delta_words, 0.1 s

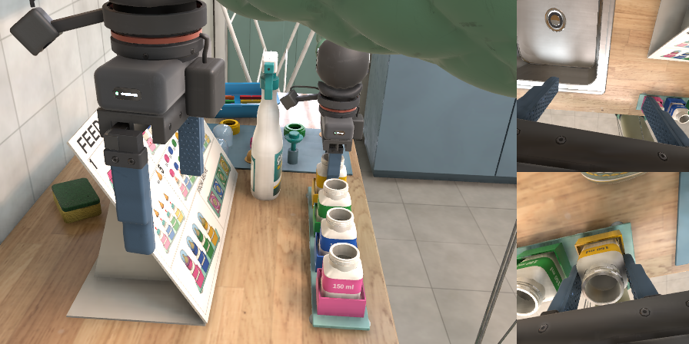R 142 454 836, 0 100 0, 6 0 100, 51. L -68 223 369, 0 100 0, 20 0 98, 110. Base. Camera 1430, 1 48 88, 100 -2 0

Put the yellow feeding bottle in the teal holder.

R down 4 near 1 tipaway 0 close 8 L right 0 tipaway 0 B500500500
